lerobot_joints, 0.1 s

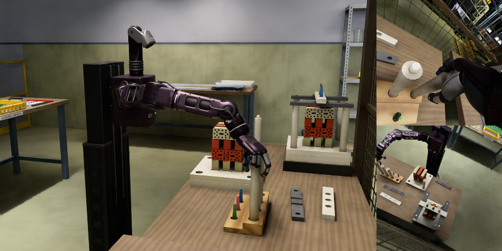R joints 104 50 -121 51 91 -47 31, 638 -450 200, 0 0 -100, 91 -42 0, 47, tips 12 10 104, 20 69 106, 5 69 105, -9 34 55, -18 32 50. Torso joints 644. Base. Camera 750 -1594 586, -27 94 -21, 96 28 0
{"j1.pos": 103.8, "j2.pos": 49.5, "j3.pos": -120.6, "j4.pos": 51.2, "j5.pos": 91.3, "j6.pos": -47.2, "j7.pos": 30.9, "grip.pos": 58, "thumb_x.pos": 12.2, "thumb_y.pos": 9.5, "thumb_z.pos": 104.3, "index_x.pos": 20.3, "index_y.pos": 69.0, "index_z.pos": 105.5, "middle_x.pos": 5.4, "middle_y.pos": 68.8, "middle_z.pos": 105.3, "ring_x.pos": -8.7, "ring_y.pos": 33.7, "ring_z.pos": 55.4, "little_x.pos": -18.1, "little_y.pos": 32.4, "little_z.pos": 50.2, "t1.pos": 643.7, "forward.pos": 0.0, "left.pos": 0.0, "turn_left.pos": 0.0}

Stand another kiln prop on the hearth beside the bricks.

{"j1.pos": 102.0, "j2.pos": 49.4, "j3.pos": -120.3, "j4.pos": 50.8, "j5.pos": 90.9, "j6.pos": -45.7, "j7.pos": 31.3, "grip.pos": 58, "thumb_x.pos": 12.2, "thumb_y.pos": 9.6, "thumb_z.pos": 104.3, "index_x.pos": 20.3, "index_y.pos": 69.3, "index_z.pos": 105.4, "middle_x.pos": 5.4, "middle_y.pos": 68.8, "middle_z.pos": 105.3, "ring_x.pos": -8.7, "ring_y.pos": 33.7, "ring_z.pos": 55.4, "little_x.pos": -17.8, "little_y.pos": 32.4, "little_z.pos": 50.3, "t1.pos": 643.7, "forward.pos": -0.1, "left.pos": -0.2, "turn_left.pos": 0.0}
